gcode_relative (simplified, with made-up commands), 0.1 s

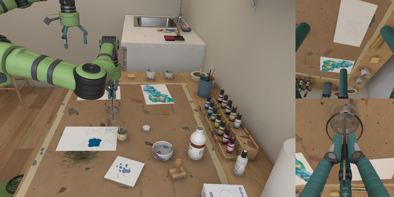R 445 -294 126, 0 -1 -100, -97 26 -1, 10. L 441 -30 293, 0 0 -100, 0 100 0, 102. Camera -114 -975 622, 66 56 -50, 67 -74 4

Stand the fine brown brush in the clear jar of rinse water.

T1 G91 G1 X0.0 Y0.0 Z0.0 A0.0 B0.0 C0.0 S35.5
